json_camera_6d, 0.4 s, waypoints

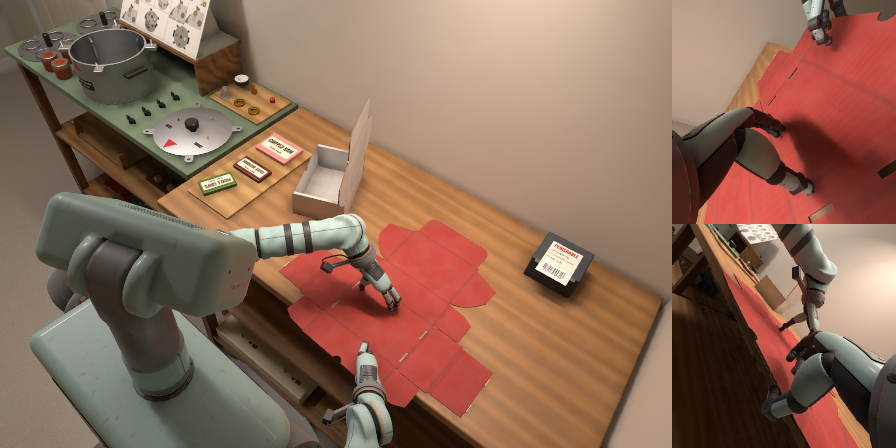R 62 312 1067, 5 27 96, 8 -96 27, 26, tips 14 13 91, 13 66 91, 5 37 62. L 99 176 1177, 4 60 80, -79 -47 39, 74, tips 12 4 104, 17 -83 105, 3 -82 105. Base. Camera 1005, 4 -67 -75
{"right": {"position": [0.062, 0.312, 1.067], "rotation": [-0.996, -0.060, 0.071, 0.077, -0.960, 0.268], "gripper": 0.026, "thumb": [0.014, 0.013, 0.091], "index": [0.013, 0.066, 0.091], "middle": [0.005, 0.037, 0.062]}, "left": {"position": [0.099, 0.176, 1.177], "rotation": [-0.613, 0.644, -0.457, -0.789, -0.471, 0.395], "gripper": 0.074, "thumb": [0.012, 0.004, 0.104], "index": [0.017, -0.083, 0.105], "middle": [0.003, -0.082, 0.105]}, "base": [0.000, 0.000, 0.000]}

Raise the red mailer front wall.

{"right": {"position": [0.074, 0.278, 1.044], "rotation": [-0.996, -0.060, 0.064, 0.080, -0.918, 0.387], "gripper": 0.026, "thumb": [0.013, 0.013, 0.091], "index": [0.013, 0.066, 0.091], "middle": [0.005, 0.037, 0.062]}, "left": {"position": [0.097, 0.182, 1.185], "rotation": [-0.616, 0.640, -0.459, -0.787, -0.481, 0.385], "gripper": 0.074, "thumb": [0.013, 0.004, 0.105], "index": [0.019, -0.083, 0.105], "middle": [0.004, -0.083, 0.105]}, "base": [0.000, 0.000, 0.000]}
